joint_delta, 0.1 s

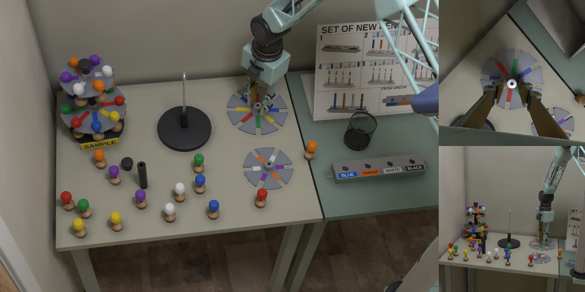R joints -30 51 101 0 28 80, 720 393 816, 0 0 -100, -78 -63 0, 41. Torso joints 142. Camera -424 761 2296, 55 -12 -82, -15 -99 5

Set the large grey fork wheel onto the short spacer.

R500502501500496500500
